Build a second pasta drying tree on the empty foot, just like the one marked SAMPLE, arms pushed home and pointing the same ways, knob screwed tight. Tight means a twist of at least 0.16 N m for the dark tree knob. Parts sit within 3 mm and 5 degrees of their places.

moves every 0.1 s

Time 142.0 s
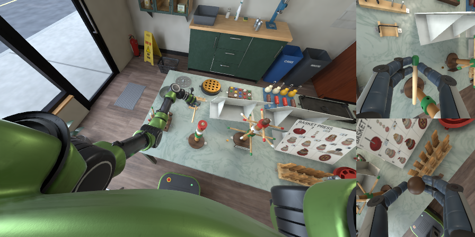C559 R698673252529584546539533414028t500476645i512521646m488522646e604644226 L537688390548586516581463455008t500511645i512486646m488488647e467641308

R499529499e500527500 L499529499e501526501
R499526499e501526500 L499527499e501526501
R499525499e501526500 L499526499t500492497i500508497m500509497e501526501
R498525499e501526500 L498526499e501526501
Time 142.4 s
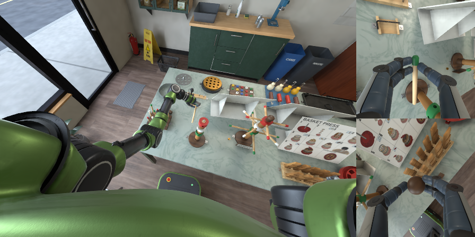C559 R698674252529584546539533414028t500476645i512521646m488522646e604644226 L538689390548586516581462455008t500511645i512486646m488489647e467641308

R498525499e501526500 L498525499e501526501
R499524499e501526500 L499524499e501526501
R499521499e501526500 L499521499e501526501
R499514499e502521500 L499515499e501522500
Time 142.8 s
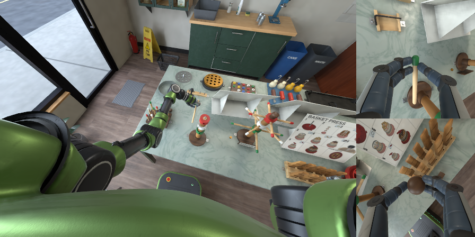C559 R698674252529584546539533414028t500476645i512521646m488522646e604644226 L538689390548586516581462455008t500512645i512486646m488489647e467641308

hold
hold
hold
hold
hold
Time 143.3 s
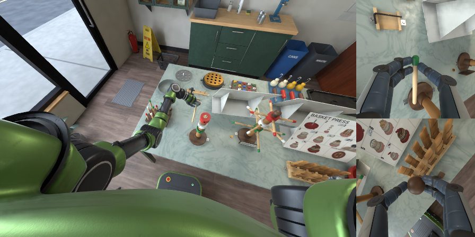C559 R698672252529584546539533414028t500476645i512521646m488522646e604644226 L537687390548586516581462455008t500512645i512486646m488489647e467641307

L509498500496500504500
L519497500491500507500
L532495500485499512500
L539494499482499515500
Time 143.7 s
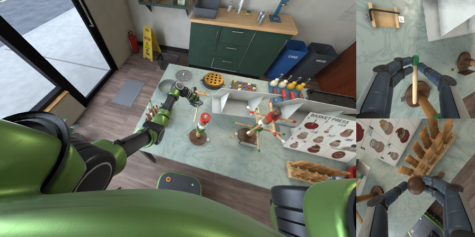C559 R698672252529584546539533414028t500476645i512521646m488522646e605644226 L543687390543590509584464459008t500512645i512486646m488489647e472637313

L540492495482498516500
L535492490484498515500
L522494483489498511500
R498498499 L509496480494499507500
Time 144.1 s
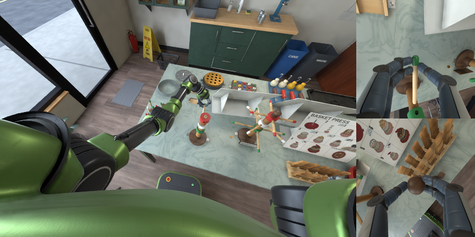C559 R698672252529584546539533414028t500476645i512521646m488522646e604644226 L554685387526596492590473467008t500512645i512486646m488489647e483623322

L499498480
L495498483
L495499489
hold
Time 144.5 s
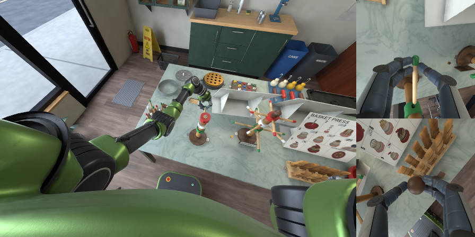C559 R698672253529584546539533414028t500476645i512521646m488522646e604644226 L554685381523597490591475467008t500512645i512486646m488489647e483628318

L499499498
hold
hold
hold
hold
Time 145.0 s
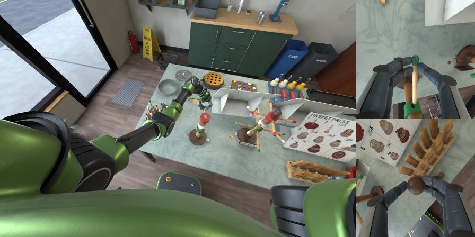C559 R698672252529584546539533414028t500476645i512521646m488522646e604644226 L554685381523597490591475467008t500512645i512486646m488489647e482628317

hold
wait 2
L499499498499502500500
L499499497499504500500
L498499494
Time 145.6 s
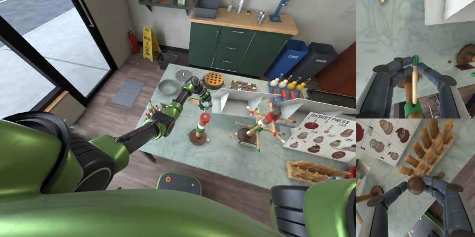C559 R698672252529584546539533414028t500476645i512521646m488522646e604644226 L554685381523597489590474466008t500512645i512486646m488489647e483627318

L497499492
L497499492
hold
hold
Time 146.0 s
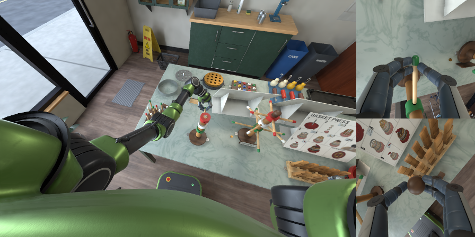C559 R698672252529584546539533414028t500476645i512521646m488522646e604644226 L554685379523597488590474464008t500512645i512486646m488489647e482629317

hold
hold
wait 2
Lt500493498m500509496
L498499499
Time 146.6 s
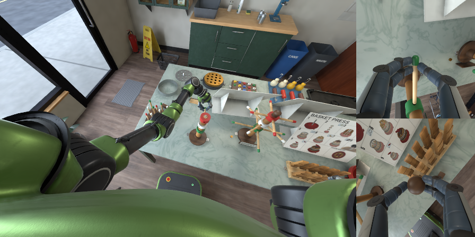C559 R698672252529584546539533414028t500476645i512521646m488522646e604644226 L554685379523597488590474464008t500512645i512486646m488489647e482629316

hold
hold
L498499499
L498499498
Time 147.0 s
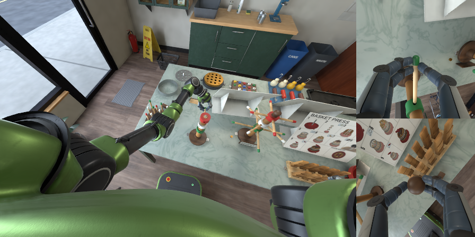C559 R698672252529584546539533414028t500476645i512521646m488522646e604644226 L554685379523597488590474464008t500513646i512487646m488490647e482629316

Rt500521492i500486495 L498499497
L498499497
L498499497
L498499496
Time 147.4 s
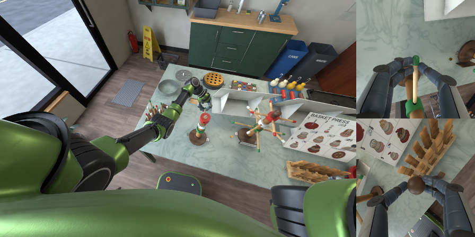C559 R698672252529584546539533414028t500477645i512522646m488522646e604644226 L553685378523597488590474464008t500513646i512487646m488490647e482630316

L498499495499501500500t500491496m500507497
L498499495
L499499499500500500500
hold
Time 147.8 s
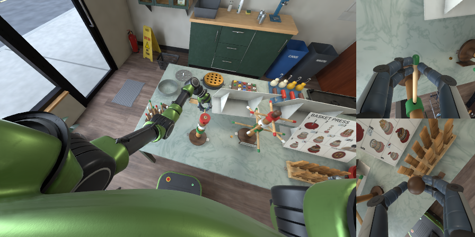C559 R698672252529584546539533414028t500477645i512522646m488522646e604644226 L553685377523597488590474464007t500512646i512487646m488490646e482630315

hold
L498499499
hold
hold
L500499505t500493498i500506498m500506498
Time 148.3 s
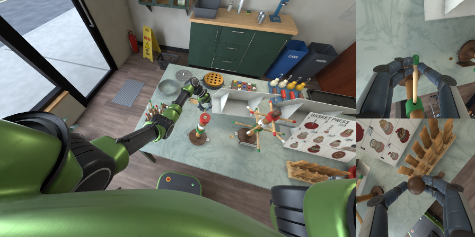C559 R698672252529584546539533414028t500477645i512522646m488522646e604644226 L553685378523597488590475464007t500512646i512487646m488490646e482630316

L502499510t500495498i500505498m500505498
L502498510
Lt500495498i500502500m500503499
Lm500502499
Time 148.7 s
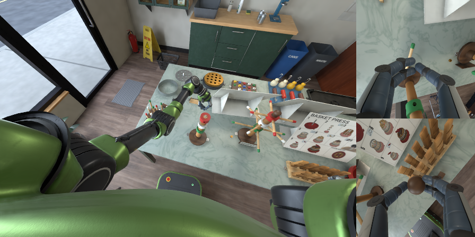C559 R698672252529584546539533414028t500477645i512522646m488522646e604644226 L554685381523597488590474464000t500507644i512491644m488494645e483627319

Lt500499502i500500502m500501502
Li500501502
Lt500500502i500502502
Li500504500m500502500
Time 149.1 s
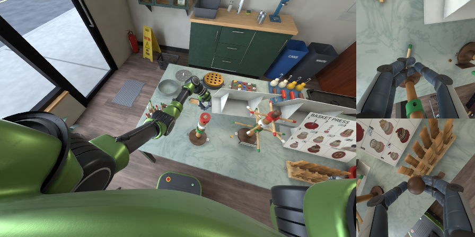C559 R698672252529584546539533414028t500477645i512522646m488522646e604644226 L554685381523597488590474464000t500506645i512491647m488495647e483627319

Li500501500m500501500
Lt500495498i500503499m500504499
L498505492500502502500t500498498i500500499m500501499
L497514481500504505500t500508500i500492500m500492500
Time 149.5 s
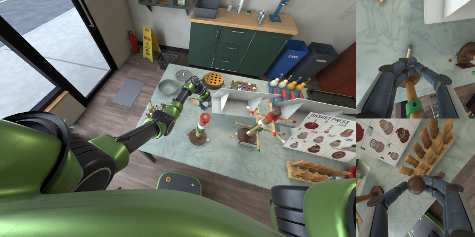C559 R698672252529584546539533414028t500477645i512522646m488522646e604644226 L554685380522597488590475464000t500504645i512494646m488495647e483627318

L495526466501507509500t500517500i500485500m500484500
L494534455501509512500t500519501i500484501m500482501
L493536452501510513500m500487500
L493532457501509512500t500506500
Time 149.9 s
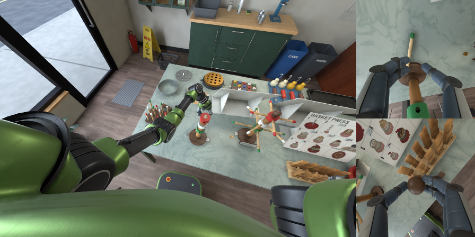C559 R698672252529584546539533414028t500477645i512522646m488522646e604644226 L552695368509599487588486456027t500523646i512478647m488479647e484633311

L495523470501506509500i500498500
L496512483
hold
L498500498
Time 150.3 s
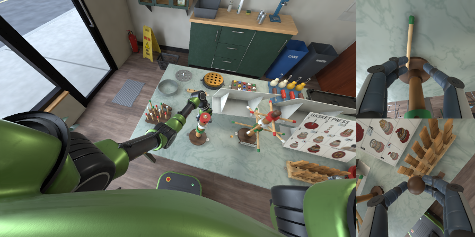C559 R698672253529584546539533414028t500477645i512522646m488522646e604644227 L551701360501599488587494451031t500524645i512477647m488476647e484636306

hold
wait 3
L500499499
hold
hold
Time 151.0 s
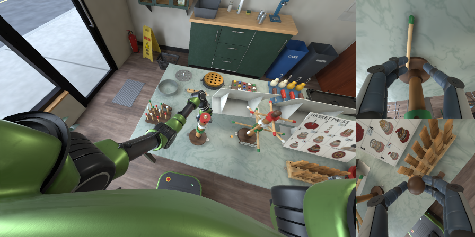C559 R698672253529584546539533414028t500477645i512522646m488522646e604644226 L551701360501599488587494451031t500525645i512477647m488476647e484636306

hold
B501500500
B509500500
B522501499
B534501499
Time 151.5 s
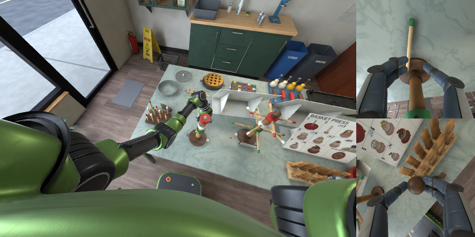C559 R698672254529584546539534414028t500477645i512522646m488522646e605644229 L551701362501599489587494451031t500525645i512477647m488476647e485636309

B538501499
B533501499
B519501499
hold
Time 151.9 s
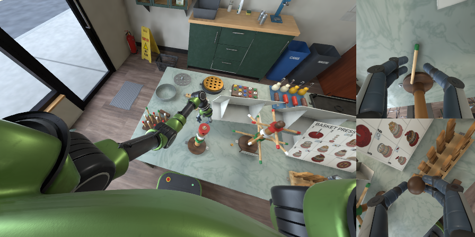C560 R697673251529584545539532414028t500477645i512522646m488522646e603644222 L550702358500599487587493451031t500525645i512477647m488476647e483635302

hold
hold
hold
hold
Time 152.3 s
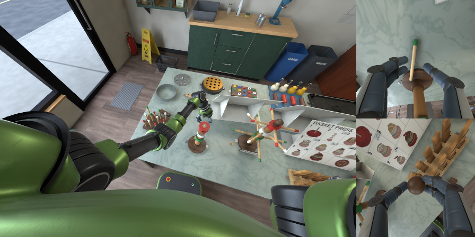C559 R698672253529584546539534414028t500477645i512522646m488522646e605644229 L551700361501599489587494451031t500525645i512477647m488476647e485636308

hold
hold
hold
hold
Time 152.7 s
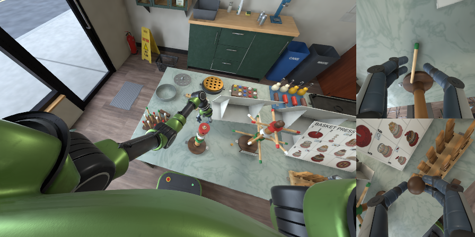C559 R698672252529584546539533414028t500477645i512522646m488522646e604644225 L551701360501599488587493451031t500525645i512477647m488476647e484636305

hold
hold
hold
L496503493500502503500
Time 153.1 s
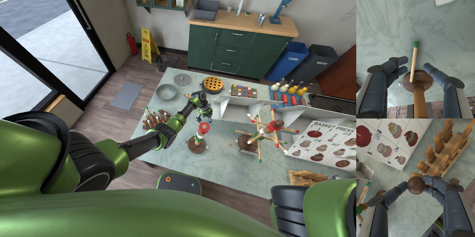C559 R698672253529584546539533414028t500477645i512522646m488522646e604644227 L551701360501599488587494451031t500525645i512477647m488476647e484636307

L492507485500504505500
L491515481501504506500
L492521483501503505500
L495518490
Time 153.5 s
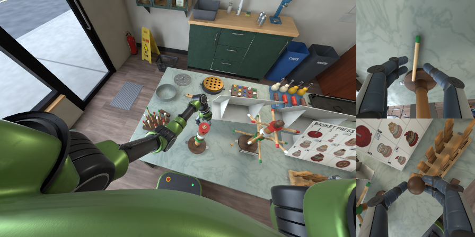C559 R698672253529584546539533414028t500477645i512522646m488522646e604644226 L549705355494599489585499447031t500525645i512477647m488476647e484638303

L497510495500501501500
hold
hold
hold
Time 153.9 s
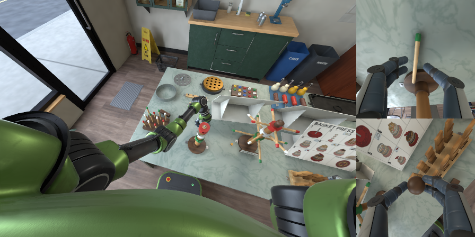C559 R698672253529584546539533414028t500477645i512522646m488522646e604644226 L548708354493599489585500447031t500525645i512477647m488476647e484638303

L499499499
L499502499
L499509499
L499514498501500500500
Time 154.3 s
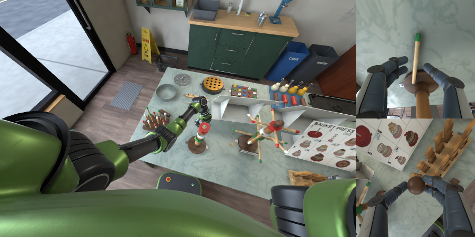C559 R698672253529584546539533414028t500477645i512522646m488522646e604644227 L548709354493599489585500447031t500525645i512477647m488476647e484638303

L499517498
L499518498
L498517499501500499500
L498515499
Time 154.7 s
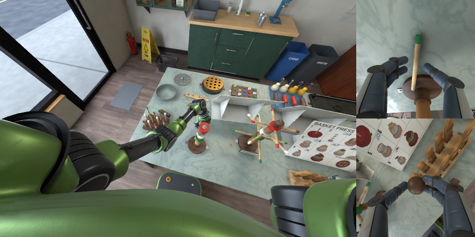C559 R698672253529584546539533414028t500477645i512522646m488522646e604644226 L548715354493599490585500447031t500525645i512477647m488476647e485637304

L498513499
L499510499
hold
hold
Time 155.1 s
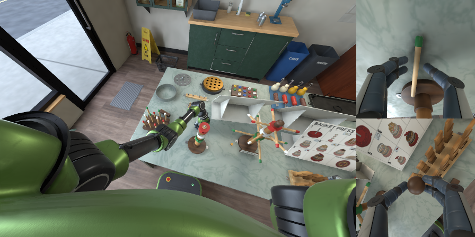C559 R698672253529584546539533414028t500477645i512522646m488522646e604644226 L548719354494599490585500447031t500525645i512477647m488476647e485636305

hold
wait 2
L499501499
L499502499
L499503499
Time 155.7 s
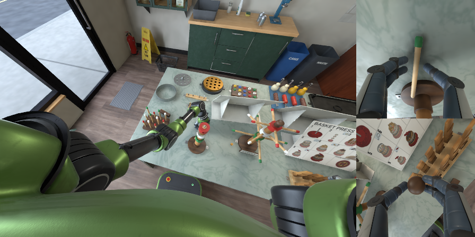C559 R698672253529584546539533414028t500477645i512522646m488522646e604644226 L548720354494599490585500447031t500525645i512477647m488476647e486636305

hold
hold
hold
Lt500496500i500505500m500504500
Lt500495500i500506500m500505500
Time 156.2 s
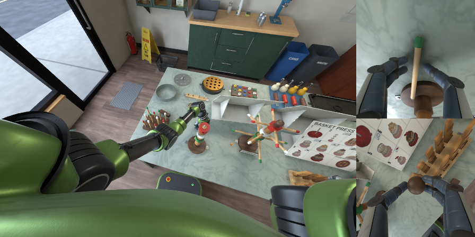C559 R698672253529584546539533414028t500477645i512522646m488522646e604644226 L548721354494599490585500447030t500524645i512477647m488477647e486636305

Lt500495500m500505500
Lt500495500i500506500m500505500
Lt500495500i500506500m500505500
Lt500495500i500506500m500505500
